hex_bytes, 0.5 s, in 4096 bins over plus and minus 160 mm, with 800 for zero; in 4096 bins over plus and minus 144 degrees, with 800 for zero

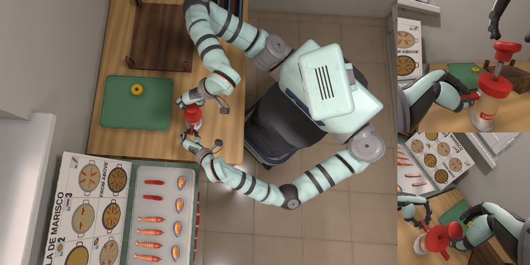R -25 839 273, 0 100 1, -100 0 -8, 43, tips 13 11 105, 20 66 105, 5 67 105. L -30 965 211, 3 61 79, 100 4 -7, 8, tips 13 -28 104, 17 -47 105, 3 -49 105. Base. Camera 1067, 0 98 21, 100 0 0

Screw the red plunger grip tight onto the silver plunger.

7F97EF7ED8028024949E18008447FF7FF7B28027F77BF7FE802800801800800800FFF800800800800800800800800800800800800
